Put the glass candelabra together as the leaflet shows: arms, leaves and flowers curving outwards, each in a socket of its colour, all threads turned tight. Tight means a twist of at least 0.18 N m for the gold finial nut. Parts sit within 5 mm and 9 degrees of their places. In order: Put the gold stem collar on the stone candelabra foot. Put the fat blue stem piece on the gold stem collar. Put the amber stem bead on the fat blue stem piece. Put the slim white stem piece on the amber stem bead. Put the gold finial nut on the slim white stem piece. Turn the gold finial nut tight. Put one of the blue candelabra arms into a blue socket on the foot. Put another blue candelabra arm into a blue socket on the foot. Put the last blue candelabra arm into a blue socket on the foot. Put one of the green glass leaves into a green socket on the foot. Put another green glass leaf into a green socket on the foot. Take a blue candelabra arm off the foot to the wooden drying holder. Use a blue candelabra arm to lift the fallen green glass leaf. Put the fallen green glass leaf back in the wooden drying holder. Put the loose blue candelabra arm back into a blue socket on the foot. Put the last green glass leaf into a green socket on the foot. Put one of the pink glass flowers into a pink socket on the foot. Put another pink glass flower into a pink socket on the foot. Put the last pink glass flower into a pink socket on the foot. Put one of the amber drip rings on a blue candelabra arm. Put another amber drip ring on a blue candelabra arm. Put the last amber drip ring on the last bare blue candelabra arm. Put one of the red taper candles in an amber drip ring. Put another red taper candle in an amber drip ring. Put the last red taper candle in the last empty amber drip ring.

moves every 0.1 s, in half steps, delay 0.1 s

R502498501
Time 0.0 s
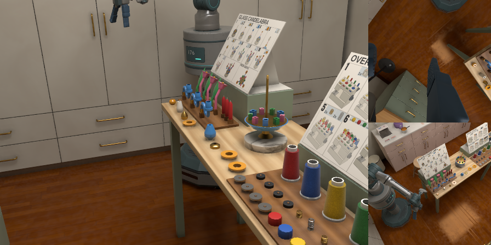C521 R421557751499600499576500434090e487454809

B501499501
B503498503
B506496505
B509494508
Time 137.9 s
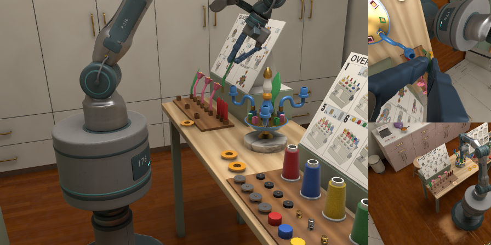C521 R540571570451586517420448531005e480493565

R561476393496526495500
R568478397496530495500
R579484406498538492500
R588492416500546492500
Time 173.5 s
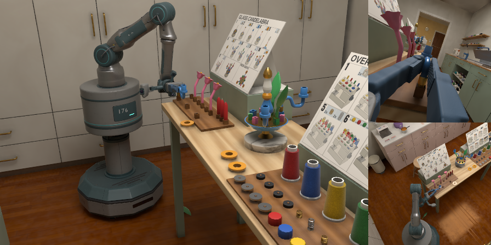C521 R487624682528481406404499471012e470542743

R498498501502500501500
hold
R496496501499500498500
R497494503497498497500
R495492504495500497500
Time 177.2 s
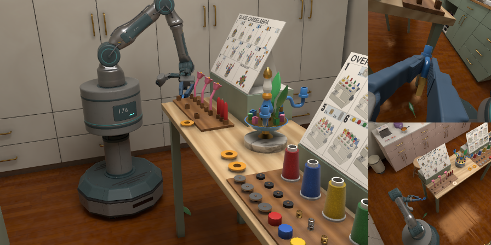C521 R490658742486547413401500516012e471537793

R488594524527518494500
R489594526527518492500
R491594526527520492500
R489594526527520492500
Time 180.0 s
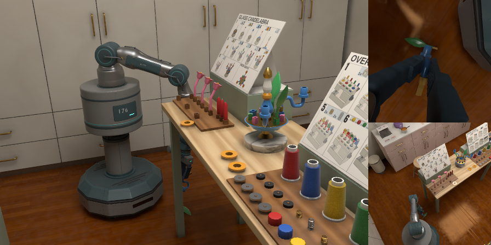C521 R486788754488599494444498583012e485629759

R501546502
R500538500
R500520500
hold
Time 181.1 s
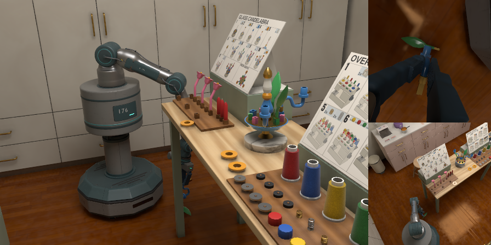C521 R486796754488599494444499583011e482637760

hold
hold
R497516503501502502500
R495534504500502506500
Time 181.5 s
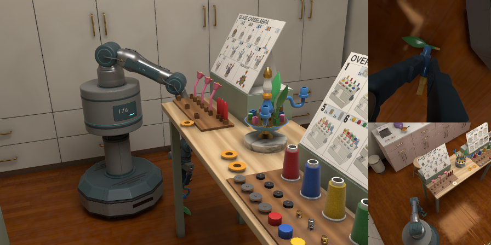C521 R486796754489599494444499583011e482637760

R493544506500502506500
R497536505499500504500
R499522502501500502500
hold
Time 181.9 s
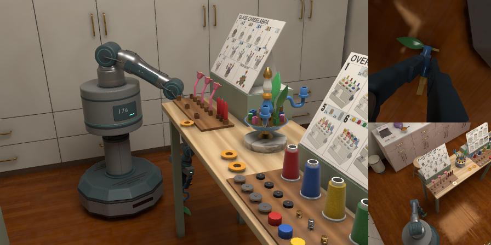C521 R485804755484599494445496584011e478647762

R500498500
hold
hold
R502500501
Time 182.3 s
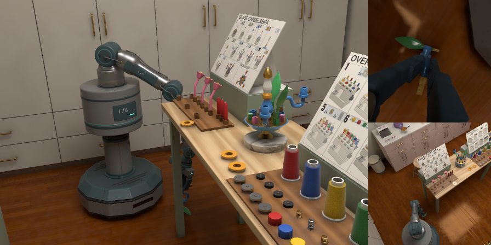C521 R485805755484599494445496584011e477648762

R504504501
R502504499
R497502497
R493500496
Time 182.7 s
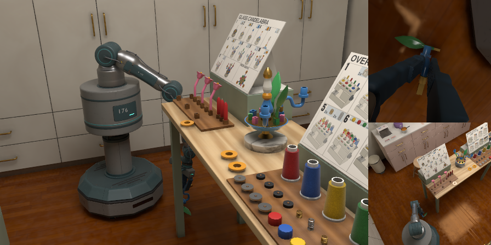C521 R486806755484599494445496584011e476649762

R491502496
R491502496
R490502495500500500500
R490500495
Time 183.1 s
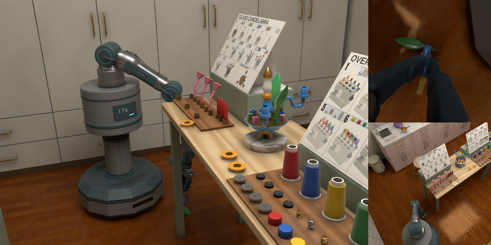C521 R485806754484598494445496584011e476650761

R490500495
R490498495
R490498495
R492498494
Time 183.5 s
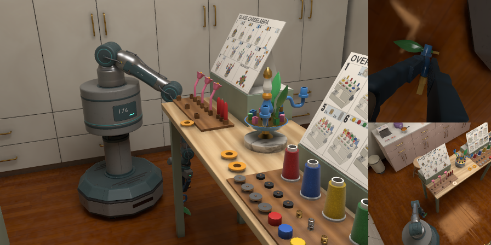C521 R483806753484599494445496584011e476649760

R490498495
R490498495
R490500495
R490500495
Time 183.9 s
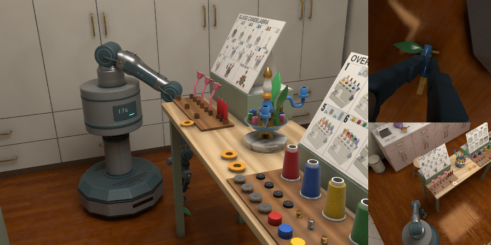C521 R481806751484598494445496584011e475649759

R490502495
R490504495
R490506495
R491508496
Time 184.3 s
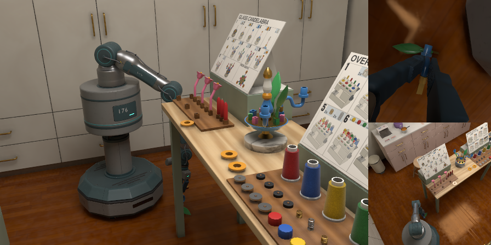C521 R480806751484599494445496584011e475649758

R491510496
R491510496
R488508495
R489500497
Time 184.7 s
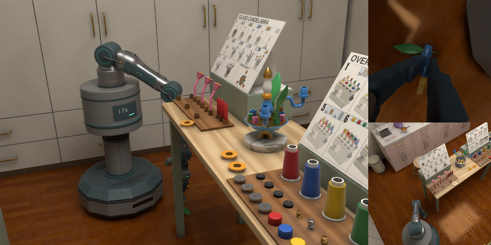C521 R480806750485599495445496584011e475649757

R489490497
R498476499
R500462500
R500462500
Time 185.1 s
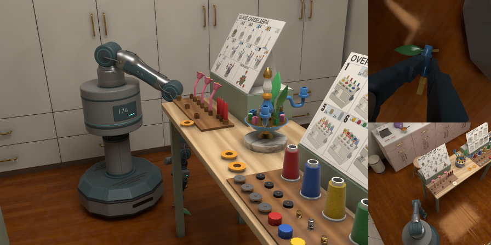C521 R478803750484599494445496584011e478645756

R498468501
hold
R500490500
hold
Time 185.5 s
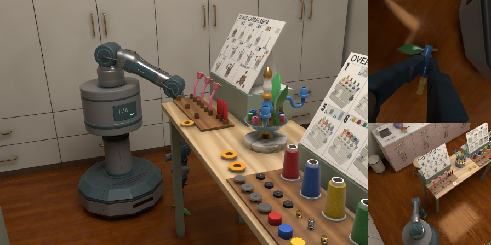C521 R478799750484598494445496584011e480641756

hold
hold
R499500502499494498500
R501504504499486498500
R502506506499482498500
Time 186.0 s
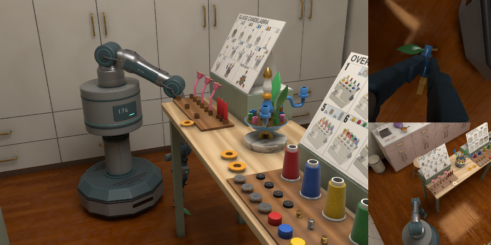C521 R479799750484599494444496583011e480641756

R502506506499480496500
R502506506500480494500
R502506506501480496500
R502508506501482496500
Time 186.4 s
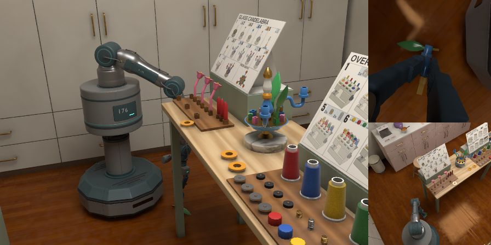C521 R479801751488599492432498573011e479643759

R501512504499486498500
R499516502499492498500
R498516501
R498510501
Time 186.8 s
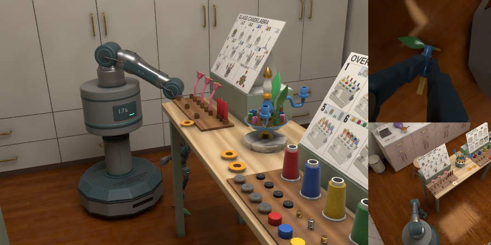C521 R479804752490599490426499567011e477646760

hold
hold
hold
R498500501
R500502500
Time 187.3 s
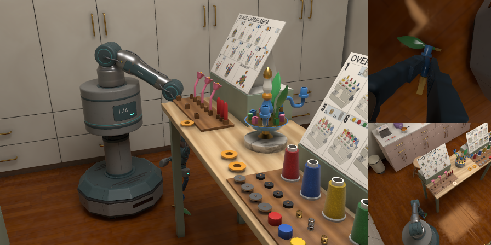C521 R479805752490599490426499567011e477647760

R498502501
R499500498
R497500497
R496500495
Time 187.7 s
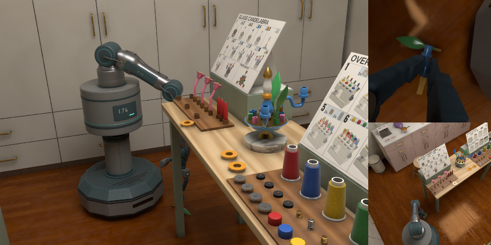C521 R479806752490599490426499567011e477648760

R496500495
R496502495
hold
hold
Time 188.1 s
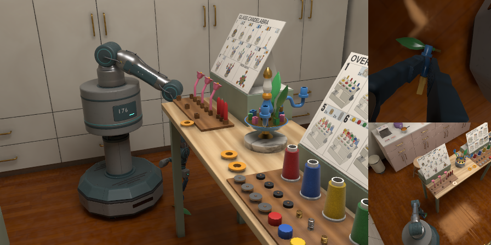C521 R478806751490599491426499567011e477648759

hold
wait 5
R497502497
R494502493
R494502493
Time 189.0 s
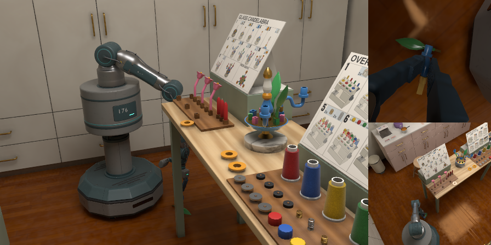C521 R478806750489599490426499567011e476648759

R494502493
hold
hold
hold
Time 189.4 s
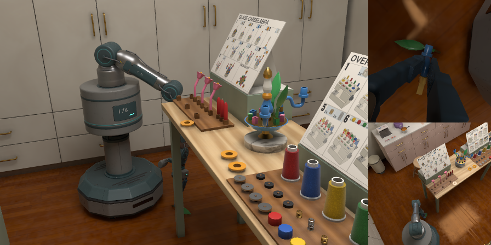C521 R477806749490599491426499567011e476647757

R497502497
R494502493
R493502491
R493502491
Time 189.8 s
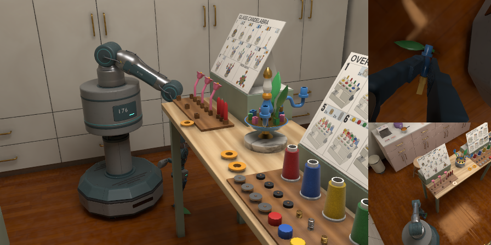C521 R476806749489599491426499567012e476647757

hold
hold
hold
R499502496
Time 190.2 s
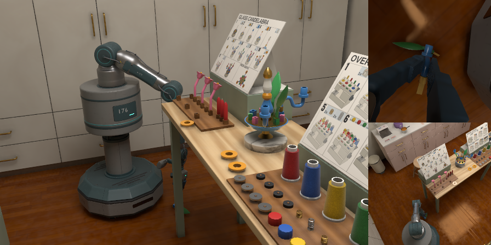C521 R475806748489599490426499567011e476648756

R498502494
R496504493
R496504493
R494502493
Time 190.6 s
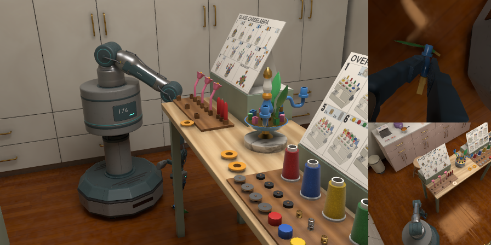C521 R475807747490599491426499567011e475649755

R494502495
R495500497
hold
hold
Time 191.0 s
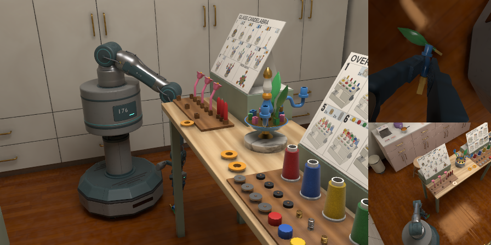C521 R474808746490599490426499567011e474649754

hold
hold
R501484502
R501472504
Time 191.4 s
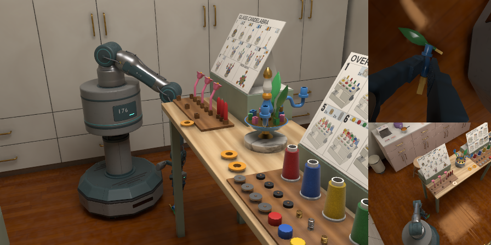C521 R474808746490599490426499567011e475649754

R503462503
R501462504500498500500
R500466506502490499500
R498476509504482501500
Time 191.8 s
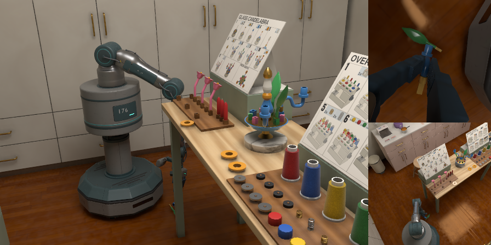C521 R475801747490599491424499565011e479642754

R498484507504474501500
R496492507504472501500
R498494507504470499500
R497496505504472499500
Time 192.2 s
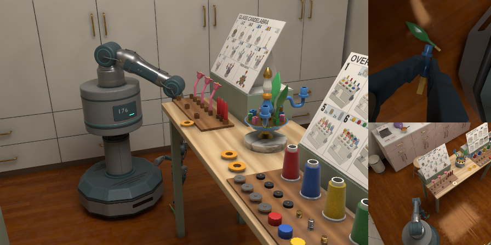C521 R475799748491599492413496549011e479640754

R499496504504470501500
R497496505504470501500
R498494507504470501500
R498494507504472501500
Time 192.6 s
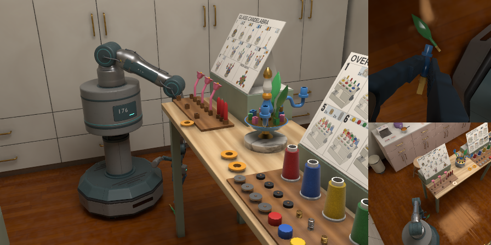C521 R475799749492599493405495530011e480640754

R498494507505472503500
R497496505505470503500
R497496505505470503500
R497496505503472503500
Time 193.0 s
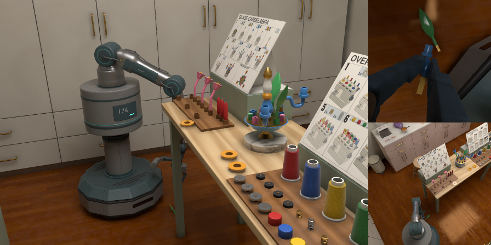C521 R475799750492600495401492509011e480640754

R498494507503472503500
R498494507503470503500
R497496505503470503500
R497496505503470503500
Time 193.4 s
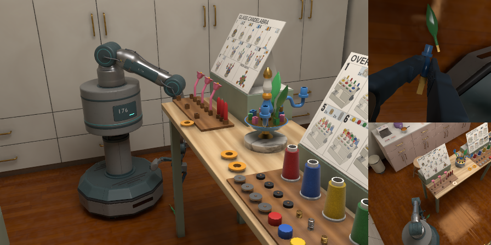C521 R475798751491599495401490488011e480639755

R497496505503472503500
R497494505503472503500
R495496506504470505500
R497496505502470506500
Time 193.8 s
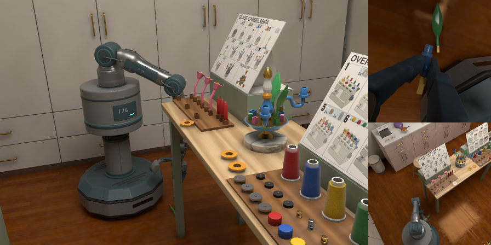C521 R474798752490599495405489470011e480639756

R497496505502470506500
R497494505502472506500
R497494505501476504500
R497496505501482504500
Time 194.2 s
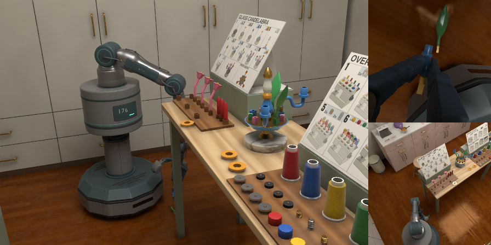C521 R474798753487599494414486450011e481639758

R497496503501488502500
R498498501
hold
hold
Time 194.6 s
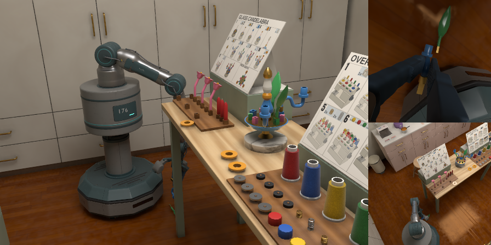C521 R474798754487599493417485446011e481639759

hold
B497497500
B487490500
B476480500
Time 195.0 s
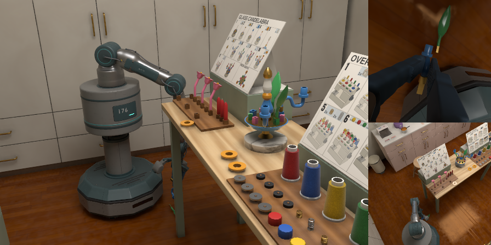C521 R472798754486599493417485446011e479639759

B470475500
B474478500
B485488500
hold
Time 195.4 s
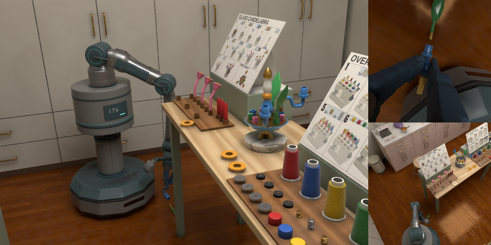C521 R459798757487599493417485446011e466639762

hold
hold
hold
R499506498
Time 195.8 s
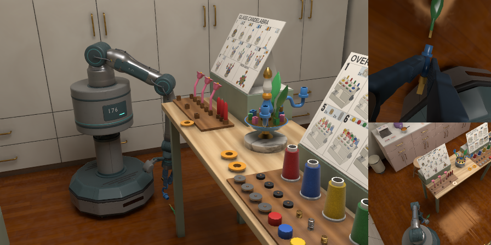C521 R459798757487599493417485446011e466639762

R499516498
R499522496500502500500
R503522495
R501520496502502499500
